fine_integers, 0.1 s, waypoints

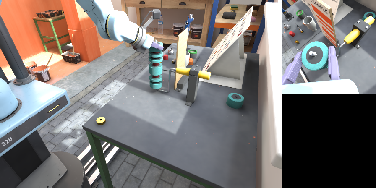R 501 426 213, 47 71 -53, 84 -55 0, 55. Camera 759 -153 452, -42 70 -58, 87 48 -5
50120,42646,21349,-21198,-11421,-11717,5462

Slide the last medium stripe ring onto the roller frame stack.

50107,42628,21380,-21313,-11328,-11760,7174
